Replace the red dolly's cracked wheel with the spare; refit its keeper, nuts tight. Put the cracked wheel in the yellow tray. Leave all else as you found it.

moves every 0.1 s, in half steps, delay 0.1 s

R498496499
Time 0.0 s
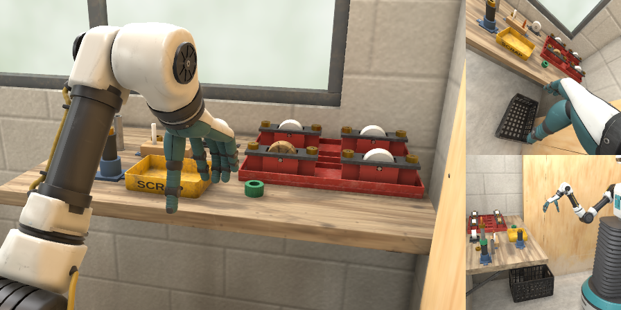C520 R485566398500600500537500593096t515488623i521606624m504606625r487607622l472604602e446577336

hold
Ri501500500r500489501l500498501
Ri502500500m501500500r500458494l502476507
Rm502500500r502436467l506446496
Rm502500500r503448447l507438468
Ri501500500r502476454l504461454
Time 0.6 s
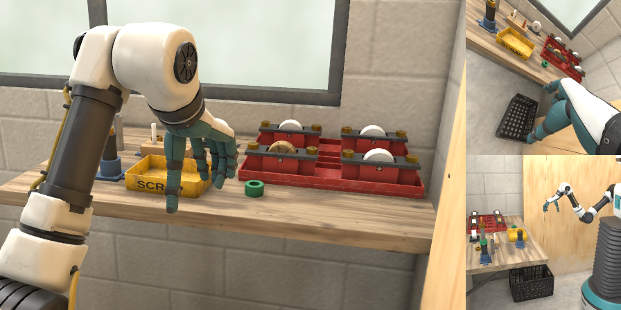C520 R486566398500600500537500593096t515488623i523605624m505606625r488565615l474579609e446577336

Rr501496475l501488464
Rr500500493l500500483
Rt500501500i500499500m500499500r500500496l501500495
R505502487503502499500t500512501i500485501m500488500l501500496
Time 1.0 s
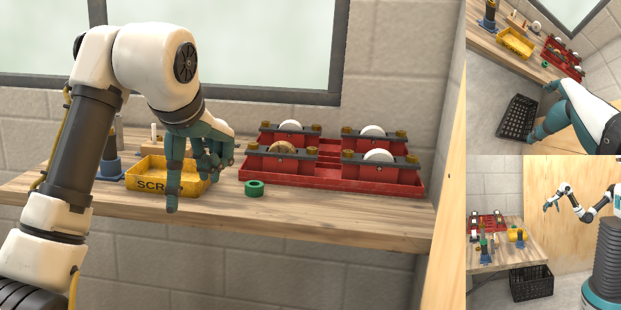C520 R486566398500600500537500593096t515488623i524605624m506606625r490540568l478539563e446577336

R520508469508506496500i500485501l501500498
R538518446515512493500t500514501i500487500m500488500
R552524429526516488500t500512500i500489500m500488500
R558530419531522483500t500513500i500488500m500488500
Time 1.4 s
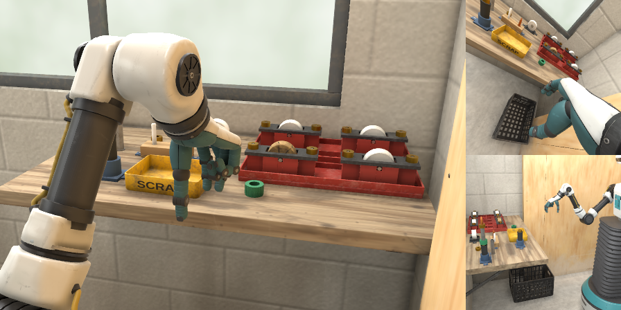C520 R489568393502600505540495591077t515500624i524590625m506595625r490540566l479539560e448581332

R562532414536526481500t500513500i500488500m500488500
R560534413538530475500t500512500i500488500m500488500
R561536411540532472500t500510500i500495500m500488500
R561536411540532470500t500508500i500495500m500495500
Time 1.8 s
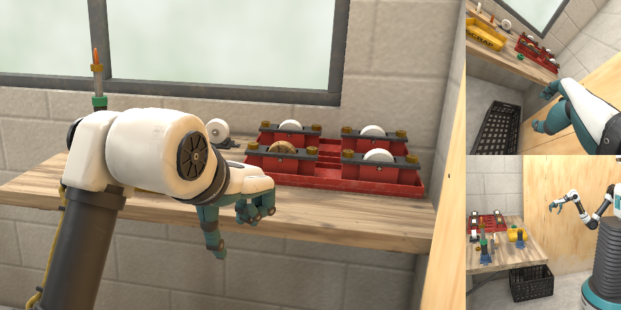C520 R502574378517595526552469580048t515515624i524576625m506580625r490540566l479539560e452598308

R560534413539532467500t500502500i500497500m500495500
R556534418535530468500t500503500
R551530427528526469500t500504499i500497499m500496499
R548528436523522472500t500502500i500499500m500499500
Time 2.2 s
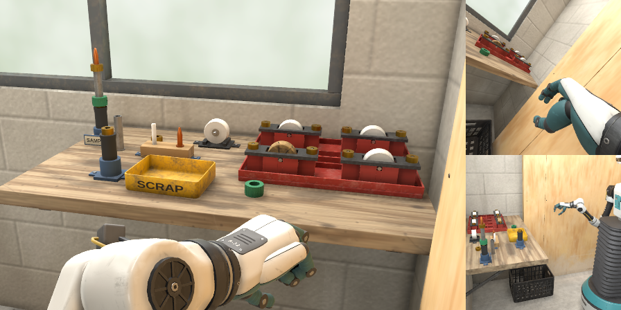C520 R515581362543580543557440556035t515521624i524571625m506572625r490540566l479539560e455607271

R547530438520520473500t501508498i500495499m500495498r500500499l500500499
R548530436519518475500t500499500i500501500m501500500r500500501l500501500
R543524443516514480500i500501500r500500501l500500501
R536518453512512485500m500502501r500500501l500500501
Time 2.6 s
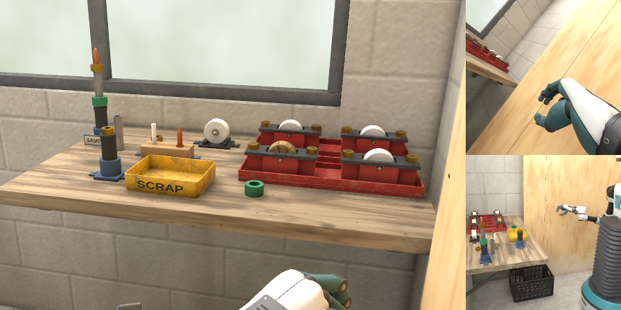C520 R526587349562564546551423539025t516527623i524568625m506568624r490540565l479539559e467598243

R521508471507508492500
R508502488
hold
hold
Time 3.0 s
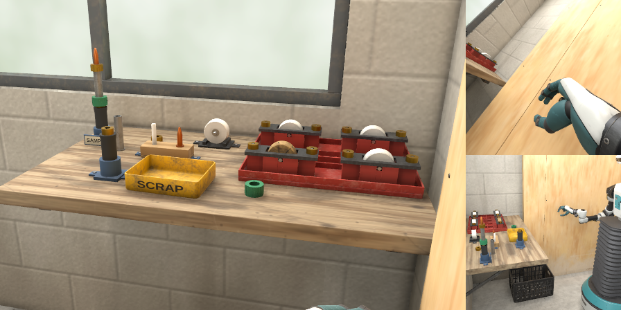C520 R531589343568557546547418532031t515523624i524570625m506570625r490540566l478539560e476590234

hold
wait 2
R496494501
hold
hold
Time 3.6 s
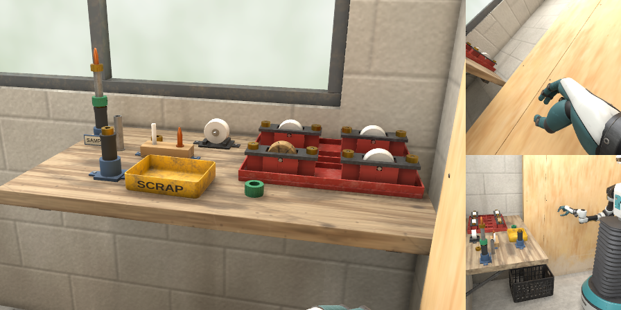C520 R531589343568557545548418532032t515523624i524570625m506570625r490540566l478539560e476590234

hold
R497494501
R497488501e503490499
R497478501e501482498
R498466499503500499500e498472499
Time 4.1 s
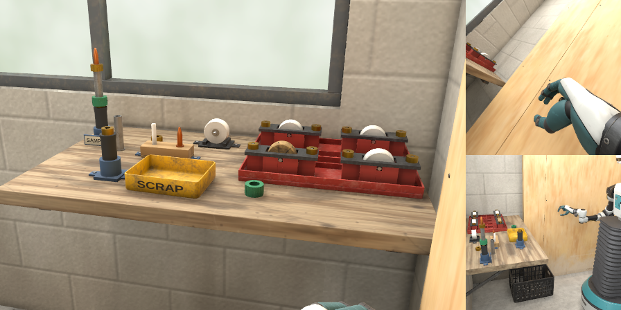C520 R531588343568557545548418532032t515523624i524570625m506570625r490540566l478539560e476590234

R498456499e494464500
R496446499e494458500
R496438501e497456501
R497444501e497458501
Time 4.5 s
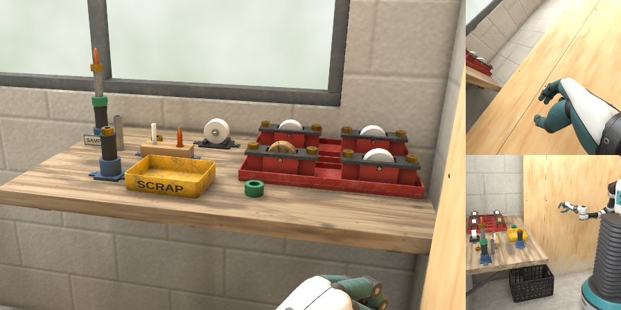C520 R531579343569556546547417531032t515523624i524570625m506570625r490540566l478539560e475584235

R499450502e496458501
R500452500e496456501
R497448501e496456501
R497452501e494458500
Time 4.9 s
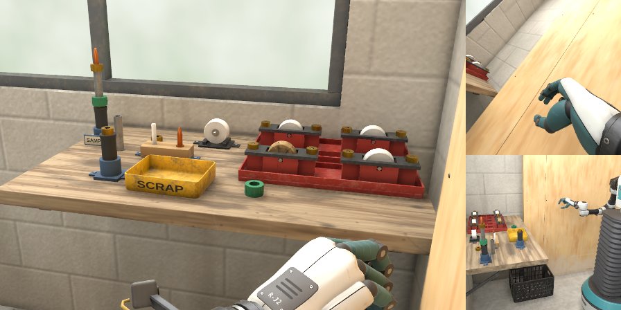C520 R531569343569556546547417531032t515523624i524570625m506570625r490540566l478539560e473576235

R497454501e494458500
R497456501e496456501
R497452501e496454499
R497450501e498452499
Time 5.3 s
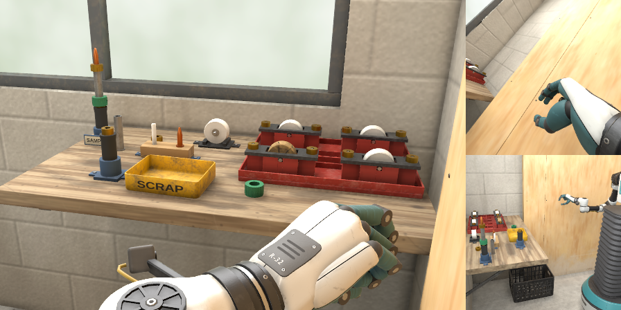C520 R531560343569556546547417531032t515523624i524570625m506570625r490540566l478539560e472568236

R497450501e498452499
R497452501e498454499
R497456501e498454499
R499454502e500454500
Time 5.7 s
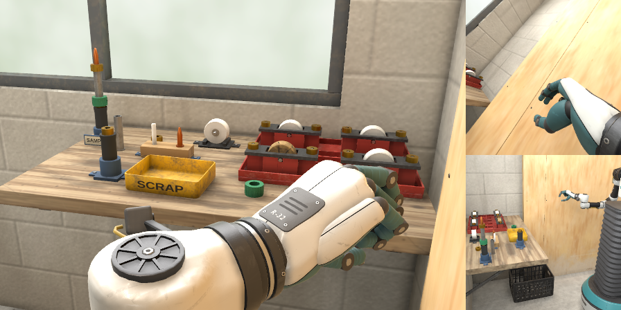C520 R531551343569556546547417531032t515523624i524570625m506570625r490540566l478539560e470560236

R499454502e500454500
R497456501e500454500
R497456501e501454498
R497456501497500501500e501454498
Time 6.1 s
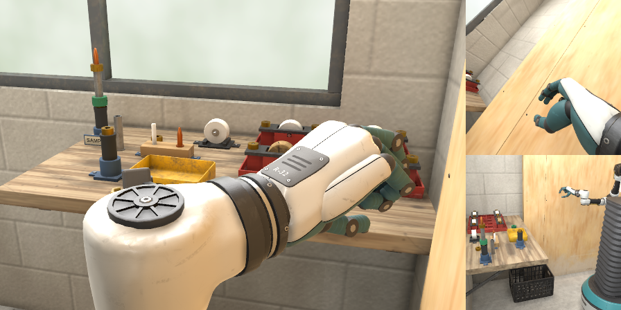C520 R531543343569556546547417531032t515523624i524570625m506570625r490540566l478539560e470551236

R499454502e503452499
R497458501e501452498
R497468503e497454497
R497480503e499468497
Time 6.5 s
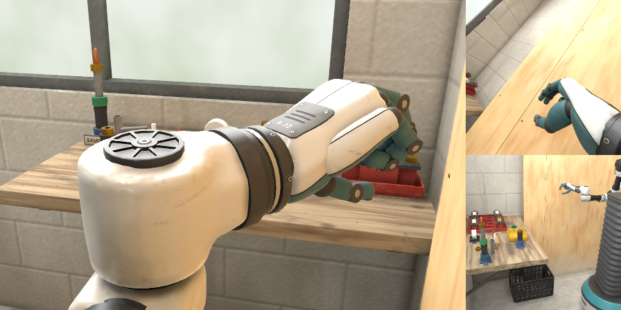C520 R531535342568557545548418532032t515523624i524570625m506570625r490540566l478539560e469543237

hold
hold
hold
hold
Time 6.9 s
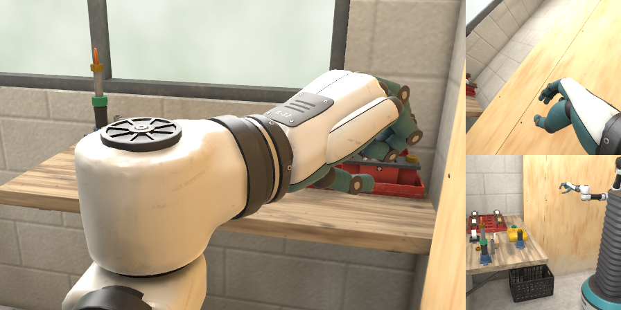C520 R531533343568557545548418532032t515523624i524570625m506570625r490540566l478539560e468539237

hold
R497494501
B503501501
B510502505
B519504511
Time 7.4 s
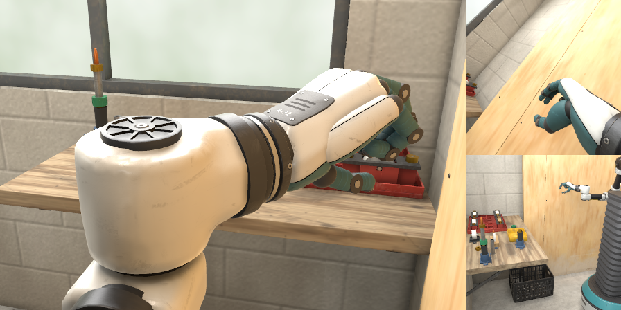C520 R531533343568557546548418532032t515523624i524570625m506570625r490540566l478539560e468539237

B529507516
B537509520
B543510523
B546511525
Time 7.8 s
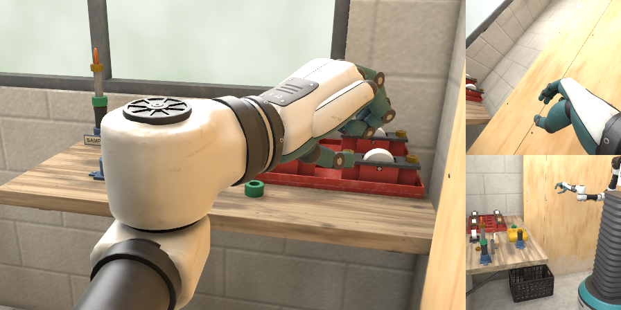C520 R530533360566557549546418534032t515523624i524570625m506570625r490540566l478539560e471540253

B548512527
B547511526
B545511525
B541510523
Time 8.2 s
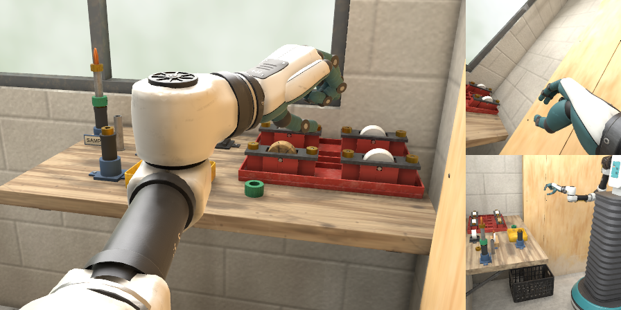C520 R525533391562557553544418537032t515523624i524570625m506570625r490540566l478539560e475539278

B534508519
B526506514
R498494493 B516504509
B507501504
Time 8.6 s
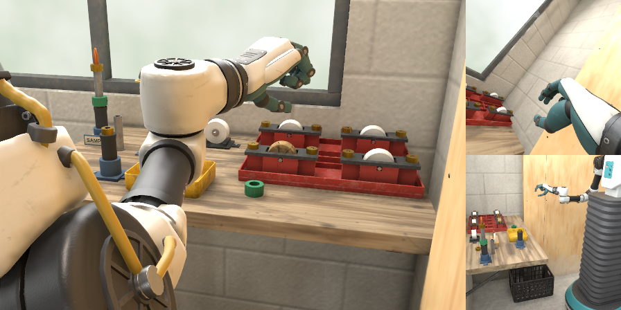C520 R521533415559558556542418540032t515523624i524570625m506570625r490540566l478539560e477539298

B505500501
B509499500
B517500501
B525500503
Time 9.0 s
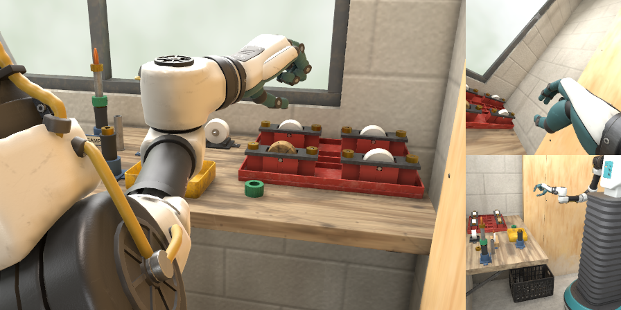C520 R520533416559557557541418540032t515523624i524570625m506570625r490540566l478539560e478539302

B532500504
B539499505
B543500505
B546500505
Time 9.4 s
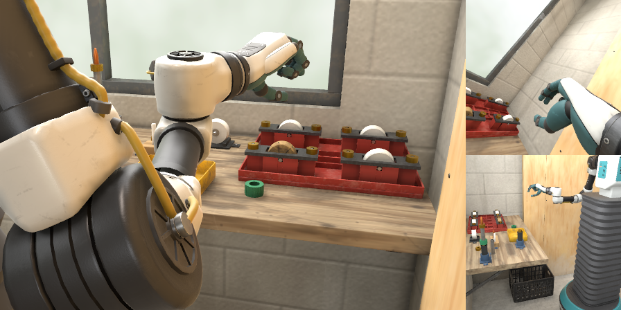C520 R522533432558557558541418540032t515523624i524570625m506570625r490540566l478539560e480540316

B549500505
B551499506
B551500506
B551500506
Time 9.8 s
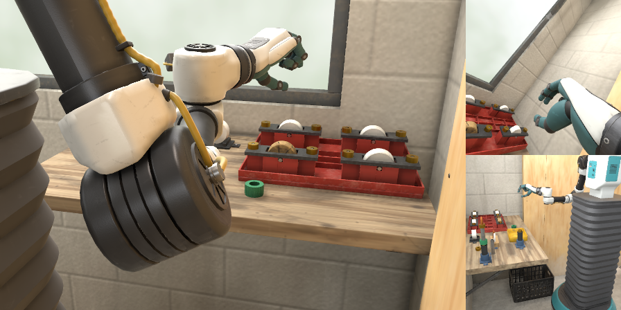C520 R524533453557557559540418541032t515523624i524570625m506570625r490540566l478539560e485539337

B550500506
B547499506
B544499505
B538500504
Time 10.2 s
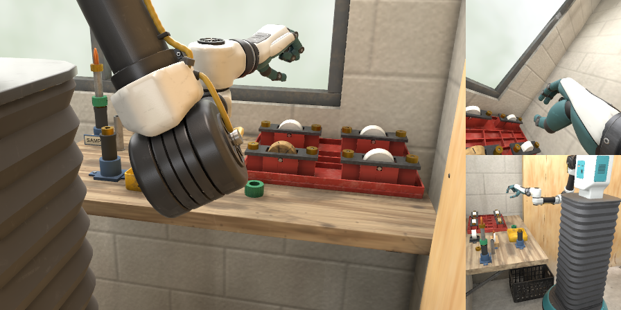C520 R526533474556557560539418542032t515523624i524570625m506570625r490540566l478539560e489539359

B533500504
B527500503
B520500502
B512500501
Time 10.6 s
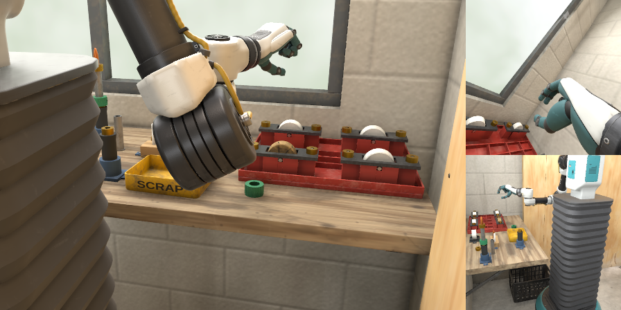C520 R527533493555558560539418542032t515523624i524570625m506570625r490540566l478539560e491539374

hold
hold
hold
hold
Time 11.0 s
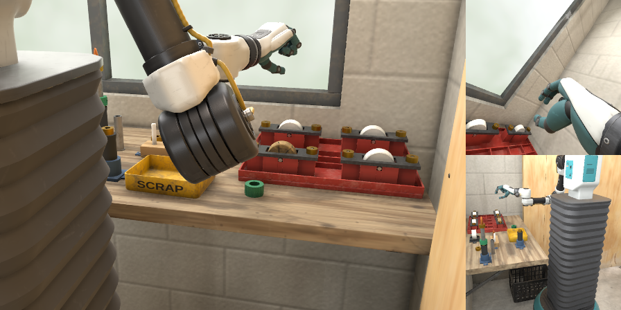C520 R527533496555557560539418542032t515523624i524570625m506570625r490540566l478539560e492539377

hold
hold
R509518505491518507500
R518538502483536517500
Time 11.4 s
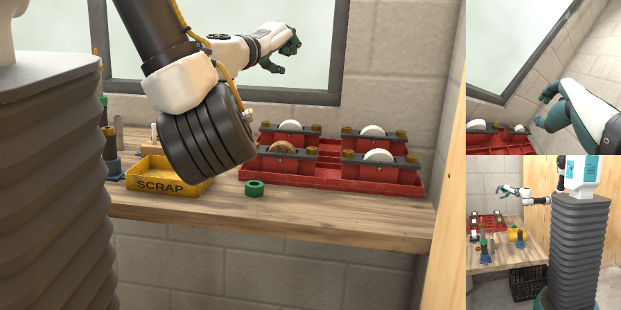C520 R527533495555557560539418542032t515523624i524570625m506570625r490540566l478539560e492539377

R524556504476558532500
R527560507474572544500
R528562510475580553500
R528558510481580555500
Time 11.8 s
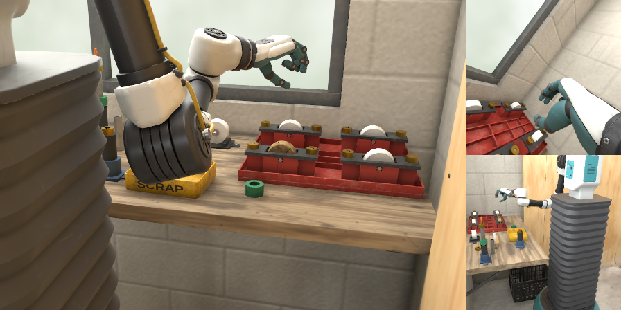C520 R532543495559574532566433534032t515523624i524570625m506570625r490540566l478539560e476547395

R530554504488580557500
R534554501495582557500
R536556496503582556500
R536560494509580554500
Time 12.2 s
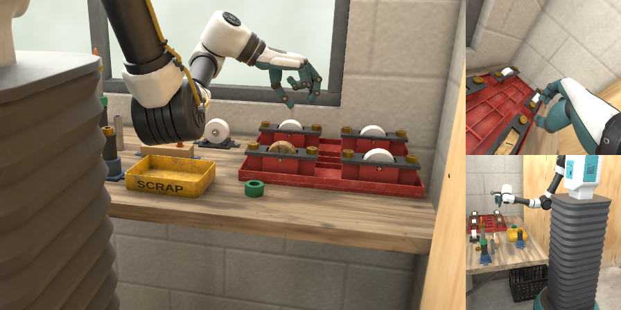C520 R537556495533594499594467495032t515523624i524570625m506570625r490540566l478539560e476542423

R533556490513566543500
R526546492513548530500
R515526495507526515500
hold
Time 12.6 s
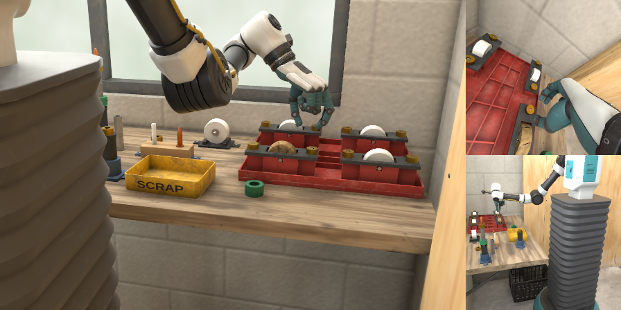C520 R543568494503600498587497452032t515523624i524570625m506570625r490540566l478539560e485533435

hold
hold
hold
R501510498502512501500
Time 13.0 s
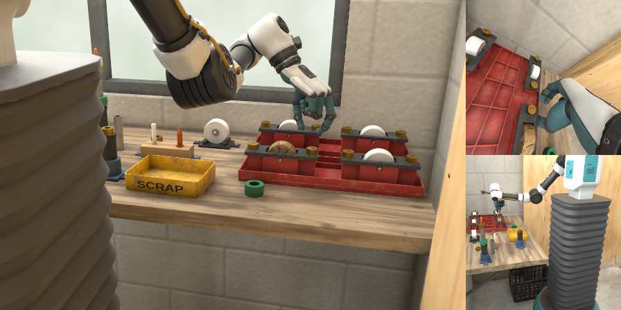C520 R544569494500600499585500448032t515523624i524570625m506570625r490540566l478539560e486532436

R505524498502528501500
R507534498501538498500
R504536499501542498500
R500534500500538500500
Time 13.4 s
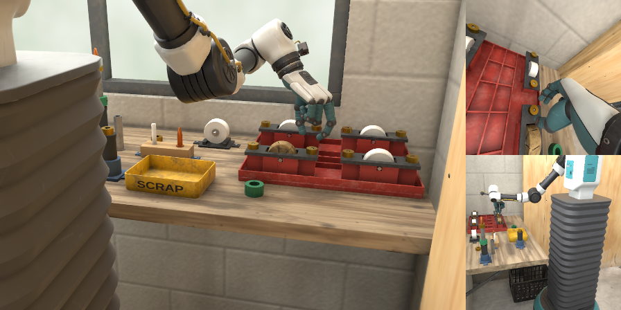C520 R545574494500600500577500436032t515523624i524570625m506570625r490540566l478539560e486530439

R498528499500534500500
R499520497500526500500
R499514497500520500500
R499506497
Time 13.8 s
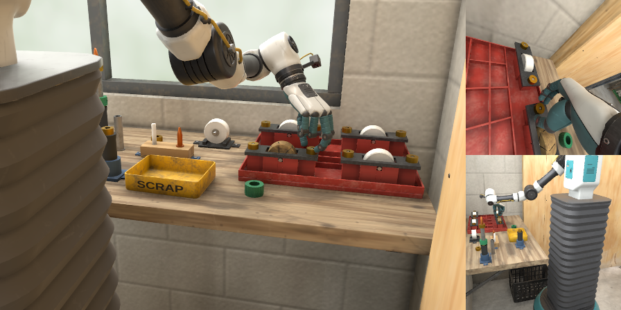C520 R545580494500600500560500420032t515523624i524570625m506570625r490540566l478539560e486524447

hold
hold
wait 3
R498496495
hold
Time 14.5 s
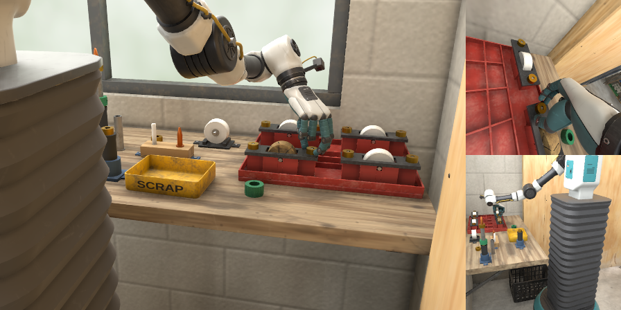C520 R545582494500600500556500417032t515523624i524570625m506570625r490540566l478539560e486522449

hold
hold
hold
R499494497501500498500t500504500i500496500m500495500
hold
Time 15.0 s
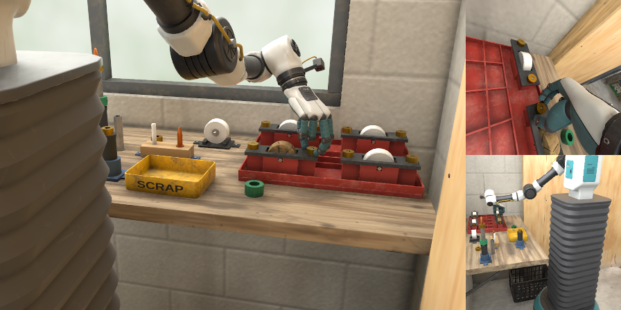C520 R545582494500600500556500417031t515523624i524570625m506570625r490540566l478539560e486522448

R497496497m500495500
R497496497500498500500t500503500i500496500m500495500
Rt500503500i500496500m500495500
R496496499500498500500m500498500
